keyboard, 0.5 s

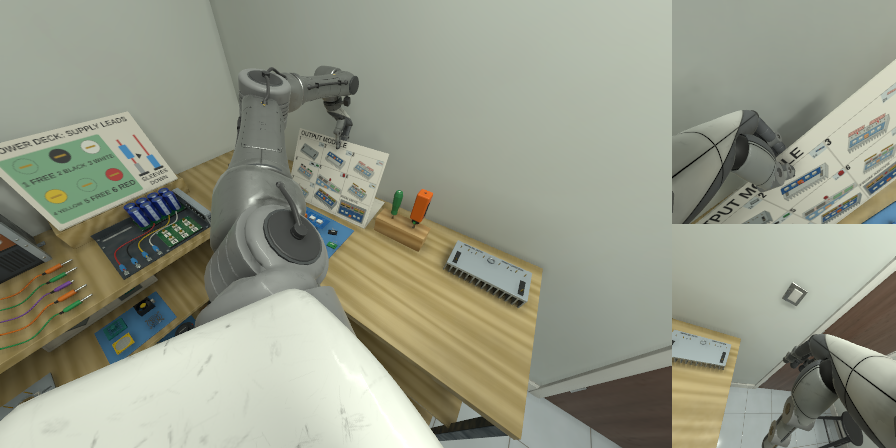R 472 255 105, 0 100 0, 89 0 46, 104, tips 9 -10 133, 25 112 135, 7 113 135, -11 113 131. L 13 409 857, -19 95 -24, -60 -31 -74, 0, tips 17 -42 134, 24 -56 135, 6 -55 136, -11 -55 130. Base. Head 63 45. Camera 661, 0 70 71, 100 0 0

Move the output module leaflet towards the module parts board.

L> d6 f5 w8 thumb 0 1 0 index 0 1 -1
